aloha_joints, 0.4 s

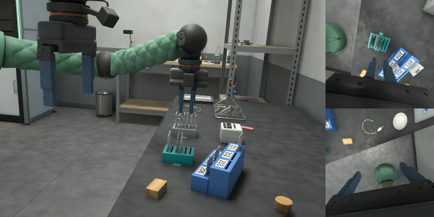R joints 100 32 -84 109 101 -98 78, 687 -19 287, 0 0 -100, 0 -100 0, 110. L joints 76 51 -64 93 82 -106 -41, 838 367 183, -1 0 -100, 99 17 -1, 20. Torso joints 593. Camera 973 -468 392, -24 94 -24, 97 25 5
[1.328, 0.886, -1.113, 1.624, 1.425, -1.848, -0.716, 0.18, 1.740, 0.558, -1.466, 1.907, 1.764, -1.705, 1.369, 1.00, 0.593]

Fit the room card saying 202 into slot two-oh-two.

[1.392, 0.734, -1.181, 1.406, 1.386, -1.803, -1.054, 0.18, 1.741, 0.558, -1.466, 1.909, 1.764, -1.704, 1.371, 1.00, 0.594]
